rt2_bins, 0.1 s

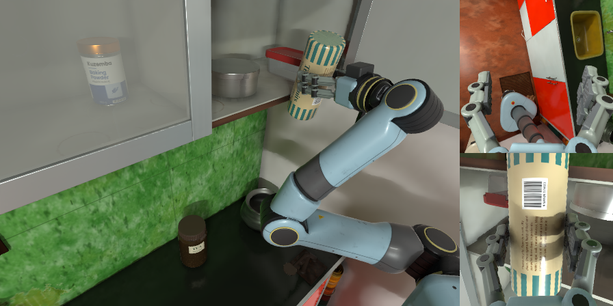R 305 -447 769, 43 -90 -11, 89 44 -13, 71. L 310 504 638, 59 -1 -80, 48 -80 36, 104. Camera 462 150 952, 5 -82 -57, -100 -8 3

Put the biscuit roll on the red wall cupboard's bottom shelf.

0 128 124 140 131 122 129 100 128 128 128 128 128 128 0
